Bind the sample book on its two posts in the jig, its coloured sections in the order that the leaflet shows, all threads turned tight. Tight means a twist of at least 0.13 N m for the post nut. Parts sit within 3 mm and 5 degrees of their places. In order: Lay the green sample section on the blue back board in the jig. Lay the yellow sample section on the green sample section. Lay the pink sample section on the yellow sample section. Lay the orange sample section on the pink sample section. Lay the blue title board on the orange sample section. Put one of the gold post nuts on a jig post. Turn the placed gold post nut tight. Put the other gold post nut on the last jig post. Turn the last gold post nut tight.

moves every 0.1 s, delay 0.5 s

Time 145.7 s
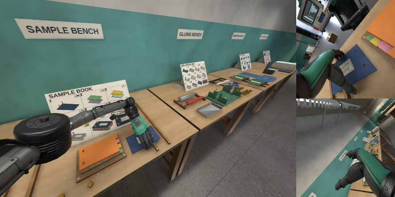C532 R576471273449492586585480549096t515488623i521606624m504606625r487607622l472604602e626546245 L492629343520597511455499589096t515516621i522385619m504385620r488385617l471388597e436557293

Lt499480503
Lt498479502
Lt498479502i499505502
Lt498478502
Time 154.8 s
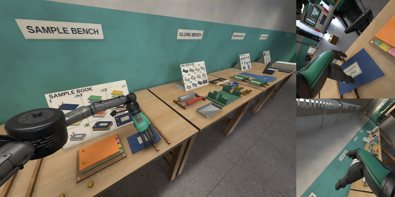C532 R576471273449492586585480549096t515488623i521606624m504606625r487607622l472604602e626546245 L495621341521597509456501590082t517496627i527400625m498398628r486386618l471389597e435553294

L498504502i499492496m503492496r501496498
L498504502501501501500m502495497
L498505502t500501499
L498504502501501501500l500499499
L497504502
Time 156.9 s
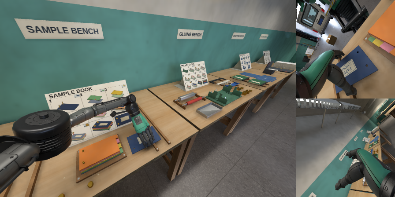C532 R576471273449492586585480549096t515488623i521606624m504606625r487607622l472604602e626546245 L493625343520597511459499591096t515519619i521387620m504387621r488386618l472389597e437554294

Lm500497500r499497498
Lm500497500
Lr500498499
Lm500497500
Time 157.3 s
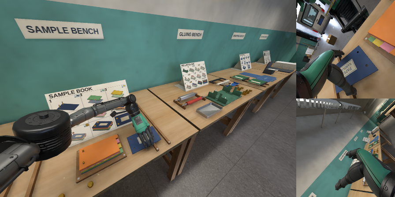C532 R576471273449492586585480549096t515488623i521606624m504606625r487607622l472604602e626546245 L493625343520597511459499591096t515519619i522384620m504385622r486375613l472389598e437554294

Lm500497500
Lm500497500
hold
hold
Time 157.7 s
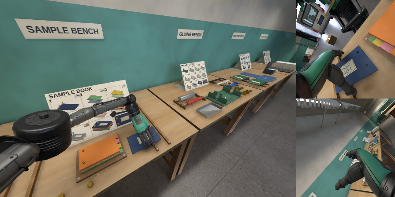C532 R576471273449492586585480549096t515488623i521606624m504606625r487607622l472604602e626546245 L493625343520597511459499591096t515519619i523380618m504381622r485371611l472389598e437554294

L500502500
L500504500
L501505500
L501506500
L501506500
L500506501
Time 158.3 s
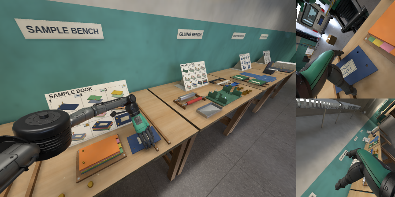C532 R576471273449492586585480549096t515488623i521606624m504606625r487607622l472604602e626546245 L493625343520597511459499591096t515520619i523380618m504377622r485370611l472389598e437554294

L500505501
L500504500
hold
L500501500
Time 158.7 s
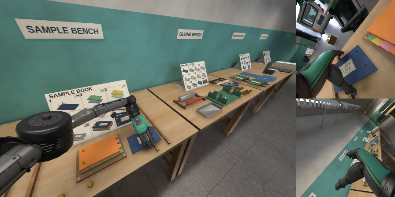C532 R576471273449492586585480549096t515488623i521606624m504606625r487607622l472604602e626546245 L494627343520597510459499591096t515520619i523380618m504377622r485370611l472389598e438556293

hold
hold
hold
Lt503503500m500511504
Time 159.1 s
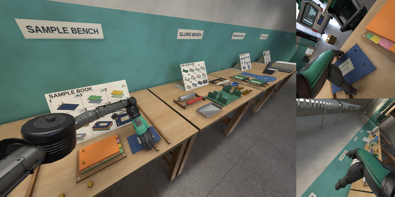C532 R576471273449492586585480549096t515488623i521606624m504606625r487607622l472604602e626546245 L494629343520597511459499591096t515520619i523380618m504377622r485370611l472389598e440557293

Lt504494504
Lt502493504m499511504
Lt499488504m498511503
Lt499478505m500499499
L500500500t499479505m501500499
Lt498480504m502508501
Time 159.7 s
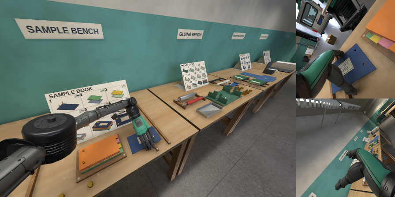C532 R576471273449492586585480549096t515488623i521606624m504606625r487607622l472604602e626546245 L494629343520597511459499591096t517521619i523380618m504382624r485370611l472389598e440557293

Lt499486503m501517504
Lt500488502i500499499m500519504
Li501498499m500517504
Li501499499m500515503
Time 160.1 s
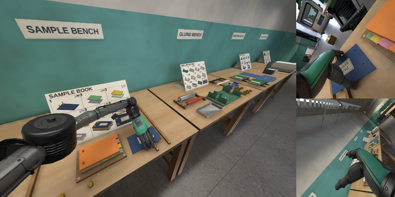C532 R576471273449492586585480549096t515488623i521606624m504606625r487607622l472604602e626546245 L494629343521597511459499591096t517506624i523380618m503386625r485370611l472389598e440557293

Li500501500
Li499502501m501515503
L500500500i499502502
L500499500i500503502
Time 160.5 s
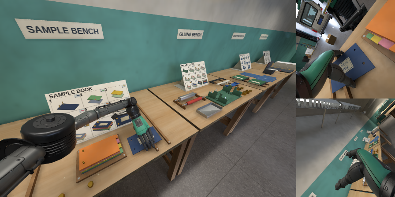C532 R576471273449492586585480549096t515488623i521606624m504606625r487607622l472604602e626546245 L494629343520597511459498591096t517505625i523379617m503385625r485370611l472389598e440557293

L500498500i500501501
L500498500i500497499m500516504
L500497500t500485503m500512503
hold
Li500501501
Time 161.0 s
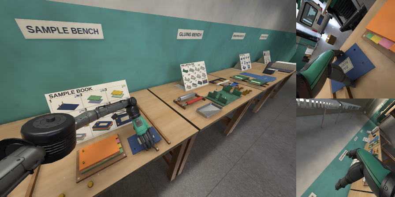C532 R576471273449492586585480549096t515488623i521606624m504606625r487607622l472604602e626546245 L494629343520597511459498591096t517505625i523380617m503385625r485370611l472389598e440557293

L500499500t498486503i500503502
Li500502502
L500499500
Lm501510502
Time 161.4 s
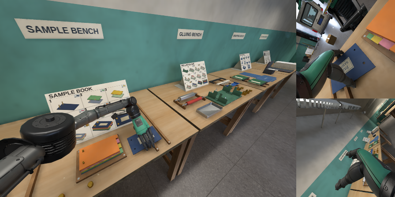C532 R576471273449492586585480549096t515488623i521606624m504606625r487607622l472604602e626546245 L494628343520597511459499591096t518505625i523379616m502386625r485370611l472389598e439557293

Li501497498
hold
L500498500
L500496500
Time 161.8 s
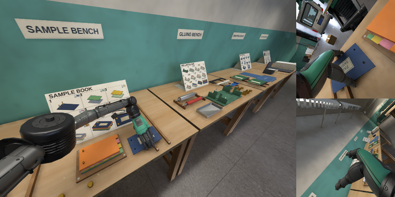C532 R576471273449492586585480549096t515488623i521606624m504606625r487607622l472604602e626546245 L494628343520597511459499591096t518504625i523380617m502385625r485370611l472389598e439557293

L500495499
L499494499
L499493500
L500492500
L501492500
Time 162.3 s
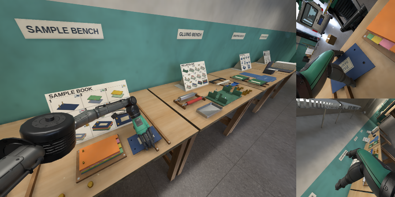C532 R576471273449492586585480549096t515488623i521606624m504606625r487607622l472604602e626546245 L494628343520597511459499591096t518504625i523379617m502384625r485370611l472389598e439557293

L500493500
L500495500
L500497499
hold
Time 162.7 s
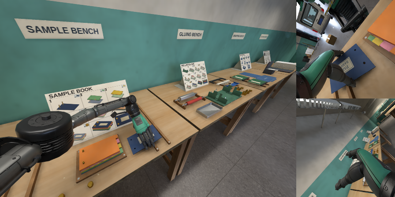C532 R576471273449492586585480549096t515488623i521606624m504606625r487607622l472604602e626546245 L494625343520597511459499591096t518504625i523379617m502384624r485370611l472389598e438555293

Li499497498
hold
Lm501509502
Li500499499r501506504
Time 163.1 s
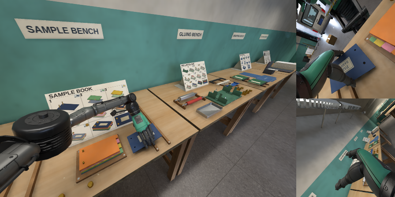C532 R576471273449492586585480549096t515488623i521606624m504606625r487607622l472604602e626546245 L494623343520597511459499591096t518504625i523379617m502384624r485370611l472389598e437554294

Li500501501r501507504
Lt499489502m501511503r501507504
Li501500500r501507504
Li501502501r501507503
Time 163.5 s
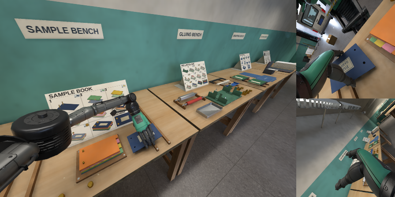C532 R576471273449492586585480549096t515488623i521606624m504606625r487607622l472604602e626546245 L494623343520597511459499591096t518503626i522378617m502384624r485370611l472389598e437554294

Li501505503
Li501506503m500509503
hold
hold
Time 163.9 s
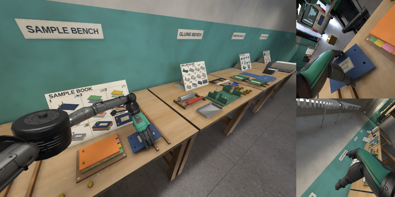C532 R576471273449492586585480549096t515488623i521606624m504606625r487607622l472604602e626546245 L494623343520597511459499591096t518503626i522379617m502383624r486377615l472389598e437554294

Li498501501r500501501
Li497503501r500502502
Lr500503502
Lr500503502
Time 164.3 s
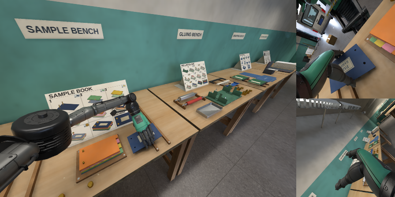C532 R576471273449492586585480549096t515488623i521606624m504606625r487607622l472604602e626546245 L494623343520597511459499591096t518503626i523381618m502383624r486382617l472389598e437554294

L499498500i500503502r500503501
L498494499500500501500i501503502r501503501
L496489498500499502500e493490501
L493482497499498503500e489486501
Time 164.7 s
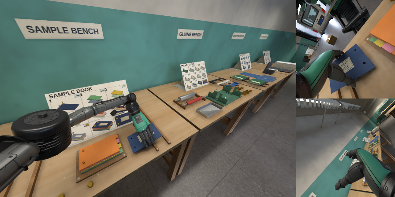C532 R576471273449492586585480549096t515488623i521606624m504606625r487607622l472604602e626546245 L494623343520597511459499591096t518503626i522381618m502383625r486383618l472389598e437554294

L489477495498498503500e485484500
L480475492498498504500
L471476489498497504500
L464485487499497503500
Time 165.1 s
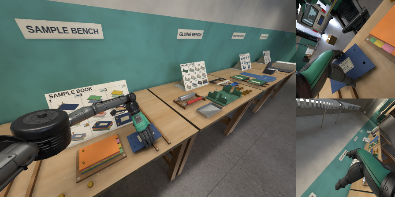C532 R576471273449492586585480549096t515488623i521606624m504606625r487607622l472604602e626546245 L493622343520597511459498591096t518504626i522381618m502384625r486384619l472389598e436554294

L461494485499498502500
L459499485499499502500e466494487
L459501485e468493485
L459501485499500501500e469495483
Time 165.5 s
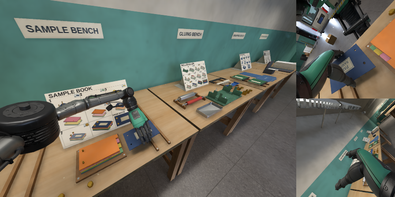C532 R576471273449492586585480549096t515488623i521606624m504606625r487607622l472604602e626546245 L488613341515598510456498590096t518504625i522381618m502384625r487384619l472389598e429547293

L459502485499499502500e471498482
L459502485e473498482
L461503485499499501500e475498481
L466503486
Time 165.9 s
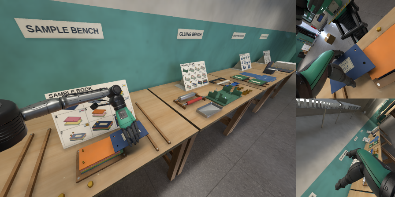C532 R576471273449492586585480549096t515488623i521606624m504606625r487607622l472604602e626546245 L472609336511599509453497588096t518504625i522381618m502384625r487384619l472389598e414543288

L472504488499500501500
L479504490
L486504492
L491502495
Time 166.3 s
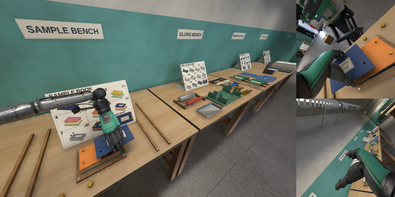C532 R576471273449492586585480549096t515488623i521606624m504606625r487607622l472604602e626546245 L455610330509599509453496588096t518504625i522381618m502384625r487384619l472389598e401542281

L494501497
L497500498
L499500499
hold
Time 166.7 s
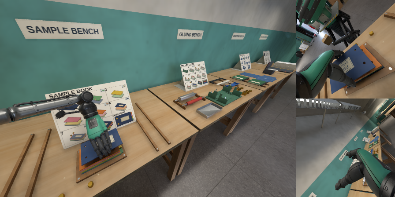C532 R576472273449492586585480549096t515488623i521606624m504606625r487607622l472604602e626546245 L443612325508599508452497588096t518504625i522381618m502384625r487384619l472389598e393542274

hold
L500500500
hold
hold
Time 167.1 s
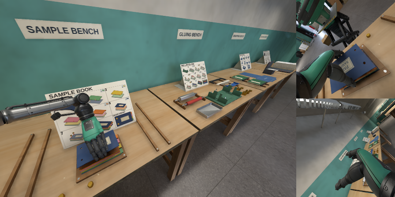C532 R576472273449492586585480549096t515488623i521606624m504606625r487607622l472604602e626546245 L440613323508599508452497588096t518504625i522381618m502384625r487384619l472389598e391543272

hold
L500502500500501500500
L501504500500502499500
L501505500
L500504500
hold
L500502499
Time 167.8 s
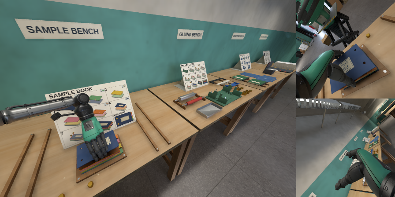C532 R576472273449492586585480549096t515488623i521606624m504606625r487607622l472604602e626546245 L440613323508599508453497588096t518504625i522381618m502384625r487384619l472389598e391543272

hold
L500502500
L500502500
hold
